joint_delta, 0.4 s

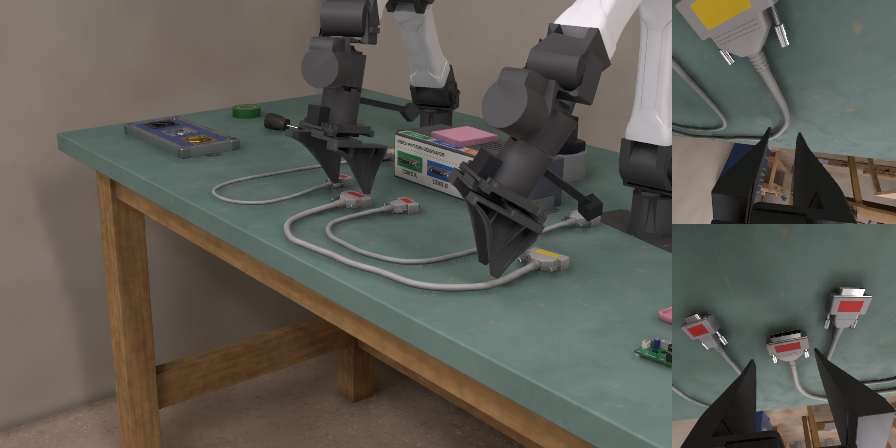R joints 41 39 71 61 95 27, 385 -6 838, 18 4 -98, -23 97 0, 75. L joints -19 1 126 27 71 -25, 378 373 835, 50 -16 -85, 19 98 -8, 34. Camera 1007 1278 1261, -40 -86 -33, -91 42 -1

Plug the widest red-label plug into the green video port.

R508499548442509510500 L502543500472499492500
